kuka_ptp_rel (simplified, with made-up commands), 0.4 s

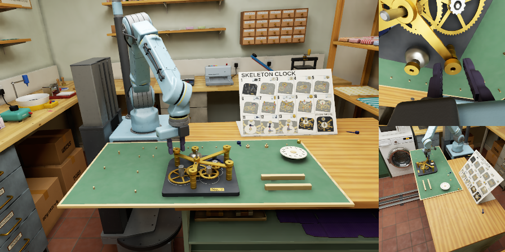R joints 75 33 16 102 -26 55 -7, 286 -454 92, 0 1 -100, -88 -48 0, 32. Torso joints 523. Base. Camera 364 -1211 482, -6 92 -38, 100 4 -5

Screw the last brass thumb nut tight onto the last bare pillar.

PTP_REL {A1 9.75, A2 0.79, A3 12.78, A4 2.26, A5 -9.84, A6 1.28, A7 -41.88}
SET_torso({t1 -0.9})
